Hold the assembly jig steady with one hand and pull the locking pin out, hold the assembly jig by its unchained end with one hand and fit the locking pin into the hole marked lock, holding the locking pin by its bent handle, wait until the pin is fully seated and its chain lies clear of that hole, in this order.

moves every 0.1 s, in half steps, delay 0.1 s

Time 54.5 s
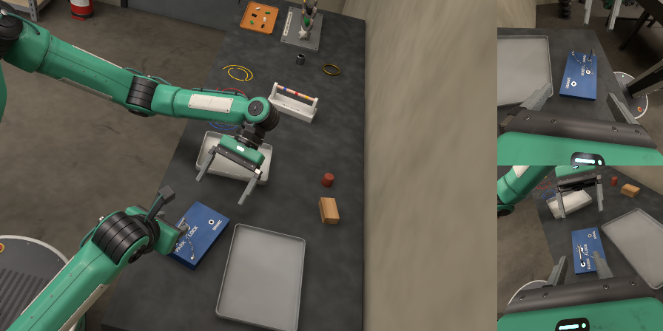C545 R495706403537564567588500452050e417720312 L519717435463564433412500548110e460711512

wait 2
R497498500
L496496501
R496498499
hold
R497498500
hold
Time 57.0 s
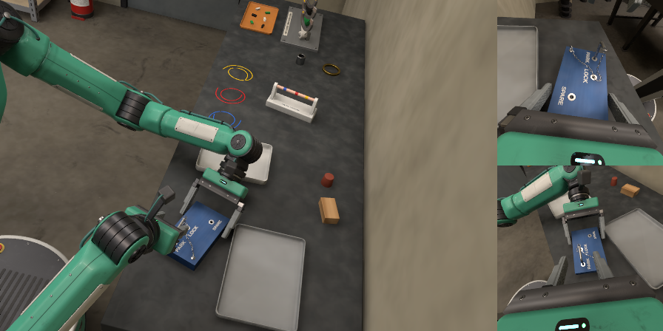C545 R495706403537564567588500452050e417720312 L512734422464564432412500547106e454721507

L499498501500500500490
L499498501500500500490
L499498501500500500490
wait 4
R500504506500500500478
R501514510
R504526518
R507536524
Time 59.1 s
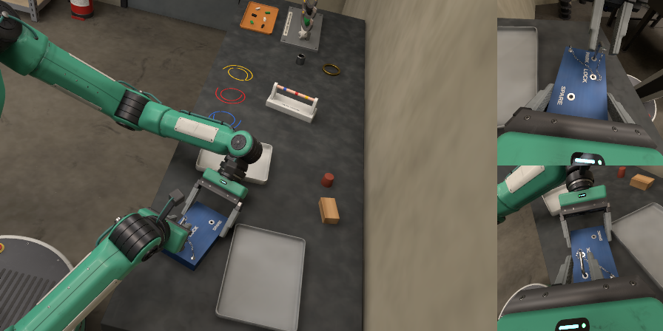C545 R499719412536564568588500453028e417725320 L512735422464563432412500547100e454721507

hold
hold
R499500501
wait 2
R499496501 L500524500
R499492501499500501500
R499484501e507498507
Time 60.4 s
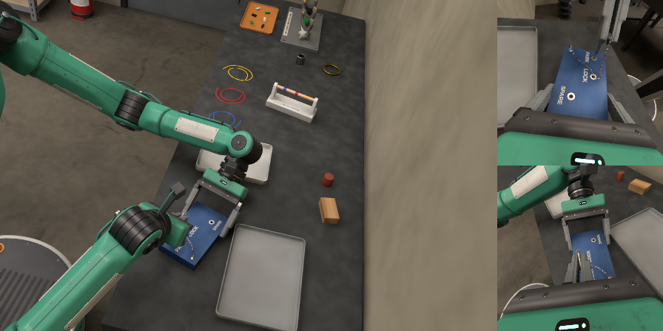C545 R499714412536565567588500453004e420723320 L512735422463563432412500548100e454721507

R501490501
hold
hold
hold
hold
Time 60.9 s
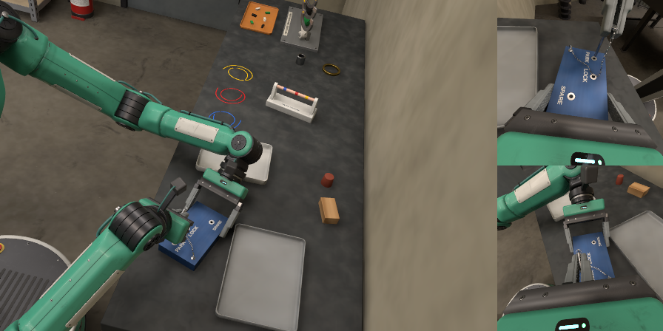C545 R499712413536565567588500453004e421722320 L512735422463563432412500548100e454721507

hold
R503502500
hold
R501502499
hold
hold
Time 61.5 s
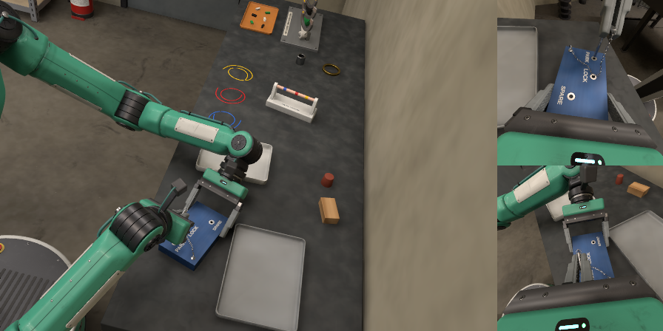C545 R499712412536565567588500453004e421723320 L512735422463563432412500548100e454721507

R506490503
R510478507
R516464513501500499500
R521456521
R524468532
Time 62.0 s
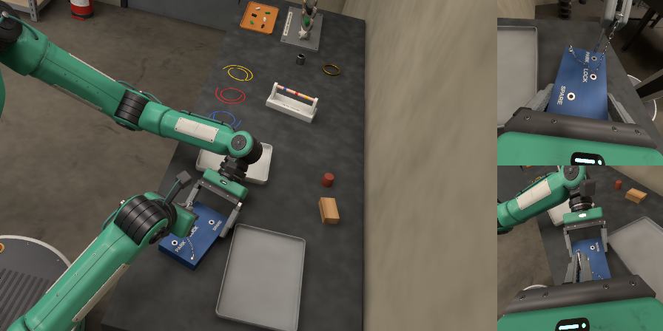C545 R502706414536564568588500453004e424720322 L512735422463563432412500548100e454721507

R526486539501500499500
R519504535
R509520525
R500532514
R496536507
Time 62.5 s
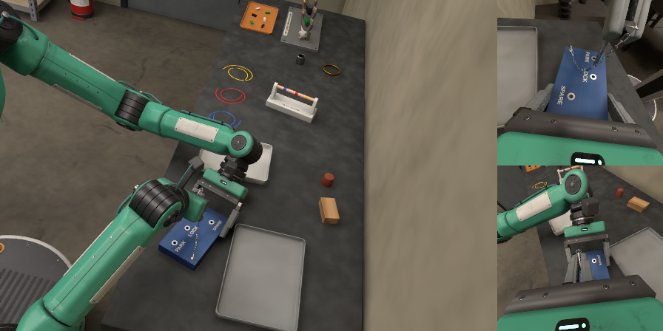C545 R507706423537563568588500453004e430718329 L512735422463563432412500548100e454721507

R494530503
R496520501
R499512501
hold
hold
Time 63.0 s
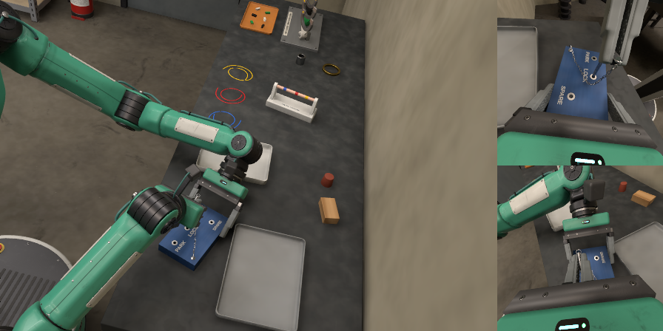C545 R506712424537563568588500453004e427721329 L512735422463563432412500548100e454721507

hold
hold
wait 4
R499502499500500503500
R499506499
R500510497
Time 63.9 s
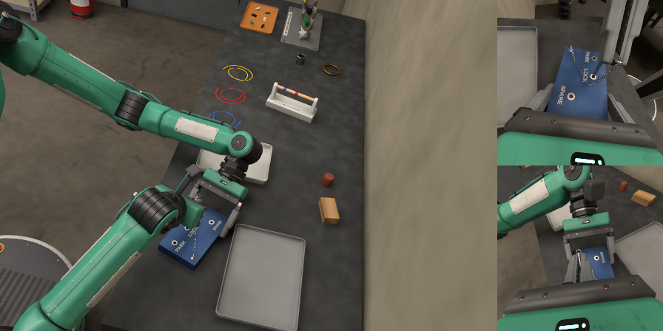C545 R505712424536564568588500453004e427721329 L512735422463563432412500548100e454721507

R500512500
R500510500
R500510500
R500512500
R500510500
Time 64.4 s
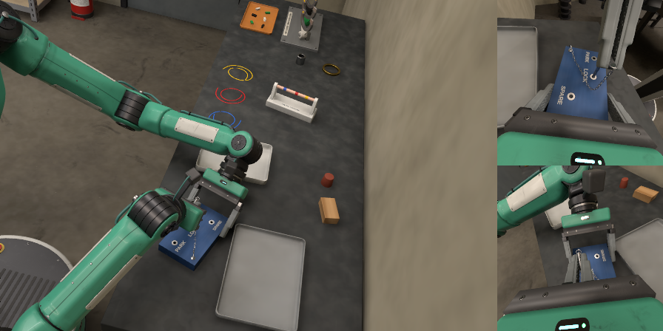C545 R505715424536564568588501453004e426722329 L512735422463563432412500548100e454721507

hold
hold
R500512500
R500518500e492514506
R500524500
R500528500
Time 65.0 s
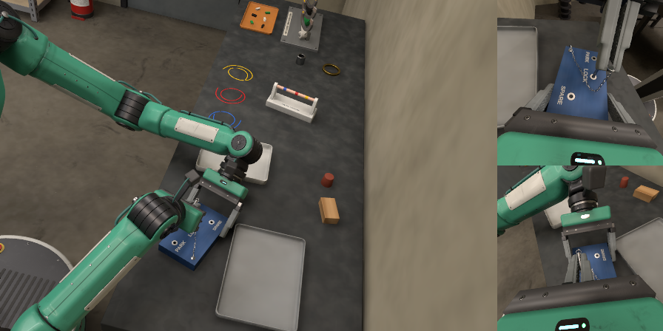C545 R505716424536563568588500453004e425723329 L512735422463563432412500548100e454721507

R500528500
R499530499
R499530499
R499520499
R499512499
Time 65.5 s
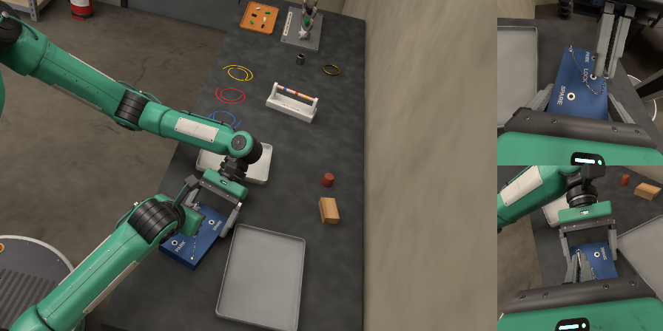C545 R506719424537563569588500453004e424725329 L512735422463563432412500548100e454721507

R499508499
R499506499
hold
hold
L497510500
R499506499499500501530 L497500500503500500510
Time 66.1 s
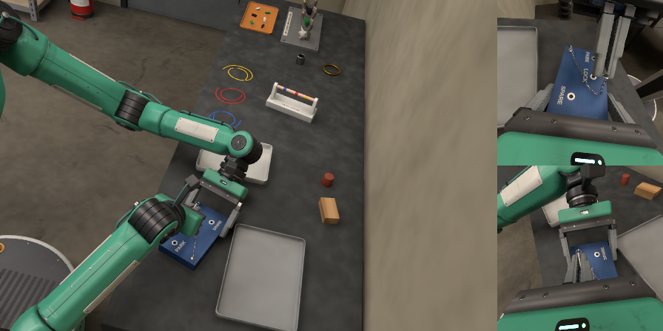C545 R506719424536563569588500453004e424725329 L512735422463563432412500548100e454721507

L499498499
hold
R494496500 L496494499501500499500
R493496499 L496494501
R493494493 L500492506
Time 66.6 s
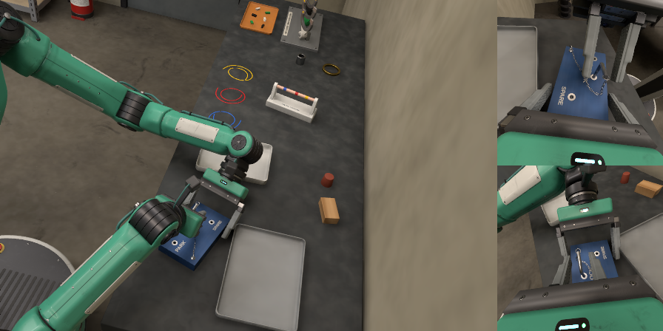C545 R506720424536563568588501453034e424725329 L512734422464564432412500548110e454721507

R493486487 L504486513
R487472476 L511474523
R481458468 L514458531
R479444462 L516442535
R479432459 L517432537
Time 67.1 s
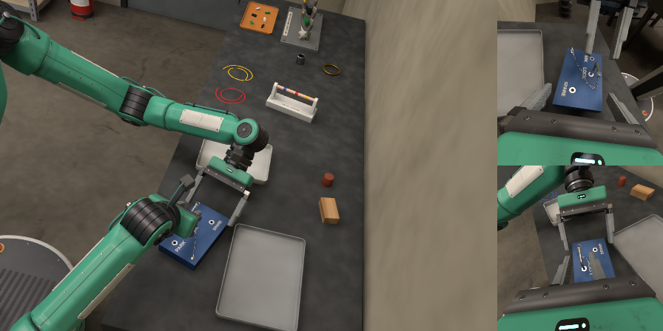C545 R503713418536563568588501453034e423723325 L515727428464564432412500547110e456718509

R479424462 L519424538e526450525
R481424465 L516424535e527442532
R484440473 L511440528e520456520
R489462483 L506462517
R493482493 L501482507
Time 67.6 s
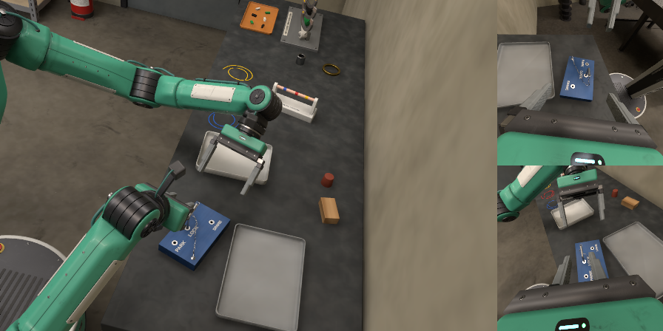C545 R498695409536563568588500453034e426715317 L520709437464564432412500547110e462707516

hold
hold
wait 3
R496498499 L497500497
hold
hold
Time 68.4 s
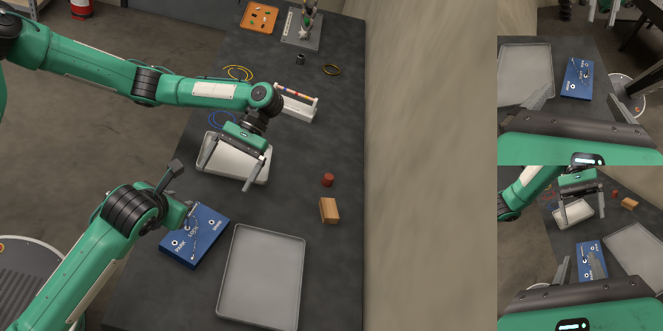C545 R497693408536564568588501453034e426714317 L520708437464564432412500547110e462706516

hold
hold
hold
hold
hold
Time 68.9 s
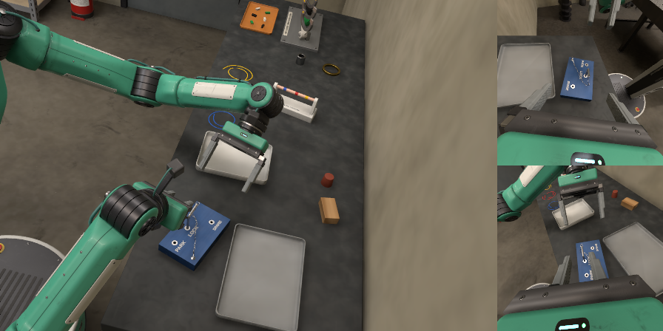C545 R497693408536564568588501453034e426714317 L520708437464564432412500547110e462706516

hold
hold
hold
hold
hold
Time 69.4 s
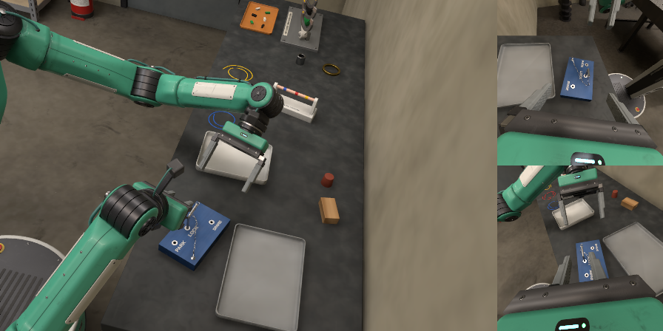C545 R497693408536564568588501453034e426714317 L520708437464564432412500547110e462706516

hold
hold
hold
hold
hold
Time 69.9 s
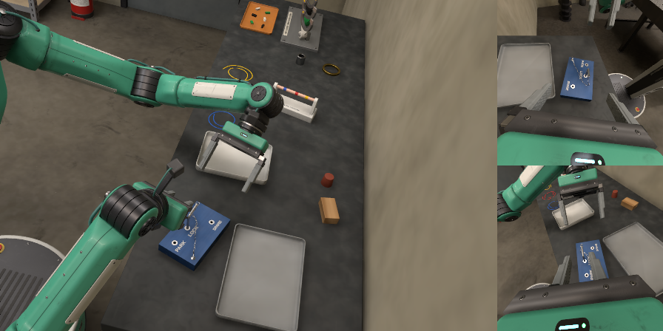C545 R497693408536564568588501453034e426714317 L520708437464564432412500547110e462706516

done
